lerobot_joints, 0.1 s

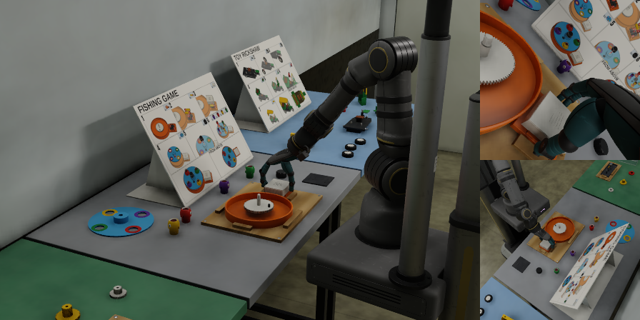R joints -49 -1 -70 140 66 17 -89, 406 -68 40, 0 0 -100, 99 13 0, 66, tips 12 -1 104, 20 78 105, 5 79 105. Torso joints 439. Base. Camera -455 1361 761, 53 -77 -36, -82 -57 0
{"j1.pos": -49.1, "j2.pos": -1.1, "j3.pos": -70.0, "j4.pos": 139.8, "j5.pos": 65.7, "j6.pos": 17.0, "j7.pos": -88.5, "grip.pos": 82, "thumb_x.pos": 12.5, "thumb_y.pos": -0.6, "thumb_z.pos": 104.1, "index_x.pos": 19.8, "index_y.pos": 78.0, "index_z.pos": 105.1, "middle_x.pos": 5.1, "middle_y.pos": 78.5, "middle_z.pos": 104.8, "t1.pos": 439.5, "forward.pos": 0.0, "left.pos": 0.0, "turn_left.pos": 0.0}

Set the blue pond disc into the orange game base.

{"j1.pos": -38.6, "j2.pos": -7.8, "j3.pos": -57.5, "j4.pos": 138.4, "j5.pos": 38.2, "j6.pos": 15.7, "j7.pos": -62.2, "grip.pos": 82, "thumb_x.pos": 13.0, "thumb_y.pos": -0.2, "thumb_z.pos": 104.1, "index_x.pos": 19.8, "index_y.pos": 79.4, "index_z.pos": 105.0, "middle_x.pos": 5.1, "middle_y.pos": 77.8, "middle_z.pos": 104.9, "t1.pos": 439.6, "forward.pos": 0.0, "left.pos": 0.0, "turn_left.pos": 0.0}
